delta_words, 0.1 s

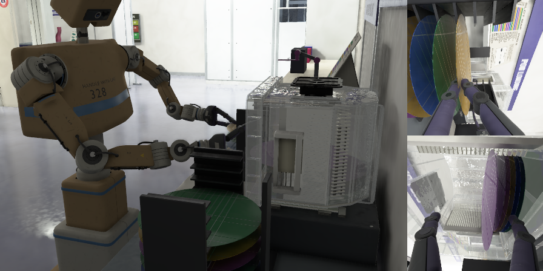R 156 401 1212, 100 -4 4, 4 100 0, 126, tips 0 -75 146, 0 73 147. L 125 443 1723, 86 -1 -51, -1 -100 0, 0, tips 0 -20 145, 0 -32 158. Base. Camera 1455, -1 29 96, 100 2 0

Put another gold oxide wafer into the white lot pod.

R left 1 away 1t500501500i500500500 L down 1 tipaway 0t500478484i500529496 B500500500
